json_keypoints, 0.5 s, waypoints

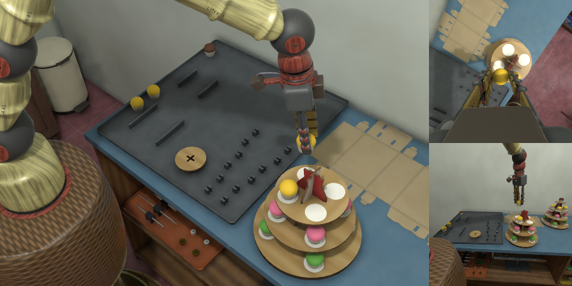R 484 -457 1103, 9 -14 -99, -83 -56 0, 40. Base. Camera -144 -846 1899, 45 50 -74, 68 -73 -7
{"arm": {"points": [472.9, -441.0, 1221.1, 508.8, -440.5, 1102.8, 459.4, -474.0, 1102.7]}, "base": [0.0, 0.0, 0.000]}

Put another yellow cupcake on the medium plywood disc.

{"arm": {"points": [485.7, -520.7, 1174.6, 521.7, -522.7, 1056.4, 471.9, -554.9, 1056.6]}}
